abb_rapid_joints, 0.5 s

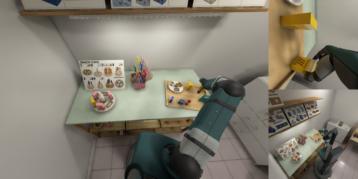R joints 20 58 77 -12 -60, 770 -285 86, 29 -66 -69, 92 40 1, 33, tips 15 13 124, 15 78 126, 7 44 72. Torso joints 671. Base. Head 19 54. Camera 10 197 774, 56 19 -80, 33 -95 0
MoveAbsJ [20.3,58.0,76.7,-11.5,-60.0], vmax, fine, tool0;
g_MoveTo 32.8;
Set_thumb [14.6,13.2,124.5];
Set_index [14.7,78.0,125.6];
Set_middle [6.7,44.0,72.1];
Set_torso [671.3];
Set_base [0.0,0.0,0.0];
Set_head [19.0,53.5];

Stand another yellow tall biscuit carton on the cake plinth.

MoveAbsJ [20.3,55.2,77.4,-9.8,-58.1], vmax, fine, tool0;
g_MoveTo 45.0;
Set_thumb [14.5,6.2,124.5];
Set_index [14.6,88.2,125.6];
Set_middle [6.7,44.0,73.1];
Set_base [0.1,0.0,0.0];
